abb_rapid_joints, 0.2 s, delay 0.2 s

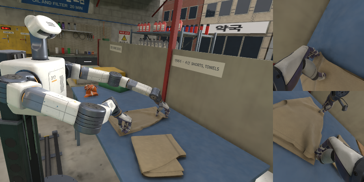R joints 81 17 -103 105 -138 62 -107, 498 72 34, 0 -1 -100, 86 51 -1, 0, tips 14 38 125, 21 51 126, 2 49 126, -13 47 122, -27 49 110. L joints 79 21 -95 33 -122 54 -144, 781 349 27, -10 25 -96, -96 -26 4, 71, tips 15 -4 124, 21 -88 126, 4 -93 125, -13 -93 122, -28 -93 108. Torso joints 661. Base. Camera 550 -807 580, 1 95 -30, 100 2 8
T_ROB_R: MoveAbsJ [81.0,16.8,-103.1,104.5,-138.4,62.1,-107.4], vmax, fine, tool0;
T_ROB_R: g_MoveTo 0.0;
T_ROB_R: Set_thumb [13.6,37.9,125.0];
T_ROB_R: Set_index [21.3,51.1,125.9];
T_ROB_R: Set_middle [2.4,48.8,125.8];
T_ROB_R: Set_ring [-12.5,47.0,122.0];
T_ROB_R: Set_little [-27.2,49.4,109.5];
T_ROB_L: MoveAbsJ [79.0,21.5,-95.3,33.1,-121.7,53.8,-143.6], vmax, fine, tool0;
T_ROB_L: g_MoveTo 71.1;
T_ROB_L: Set_thumb [14.8,-4.3,124.5];
T_ROB_L: Set_index [21.3,-87.6,126.1];
T_ROB_L: Set_middle [3.7,-93.2,125.4];
T_ROB_L: Set_ring [-12.5,-93.2,121.7];
T_ROB_L: Set_little [-27.8,-92.6,108.0];
Set_torso [661.1];
Set_base [0.0,0.0,0.0];

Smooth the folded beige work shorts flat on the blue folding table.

T_ROB_R: g_MoveTo 0.3;
T_ROB_R: Set_thumb [20.0,78.4,103.3];
T_ROB_R: Set_index [17.6,27.1,113.6];
T_ROB_R: Set_middle [4.7,36.6,118.9];
T_ROB_R: Set_ring [-12.5,47.4,122.0];
T_ROB_R: Set_little [-27.1,49.8,109.5];
T_ROB_L: MoveAbsJ [79.3,22.3,-94.6,34.2,-121.3,53.6,-141.8], vmax, fine, tool0;
T_ROB_L: g_MoveTo 39.6;
T_ROB_L: Set_thumb [14.7,-21.0,124.5];
T_ROB_L: Set_index [21.1,-73.4,125.6];
T_ROB_L: Set_middle [3.7,-73.4,125.5];
T_ROB_L: Set_ring [-12.5,-74.0,121.8];
T_ROB_L: Set_little [-27.8,-74.6,109.4];
Set_base [-0.1,0.1,0.0];
